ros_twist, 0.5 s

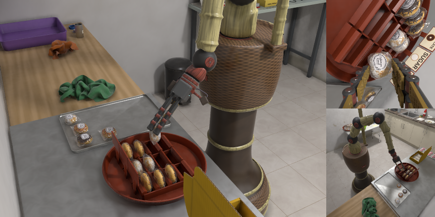R 602 358 111, 69 11 -71, 50 65 58, 44. Base. Camera 980 1226 778, -36 -77 -53, -91 43 -1

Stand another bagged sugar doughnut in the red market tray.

twist: {linear: {x: 0.025, y: 0.117, z: -0.009}, angular: {x: -0.80, y: -0.26, z: 1.28}}
gripper: {position: 0.044}
cmd_vel: {linear: {x: 0.000, y: 0.000}, angular: {z: 0.000}}
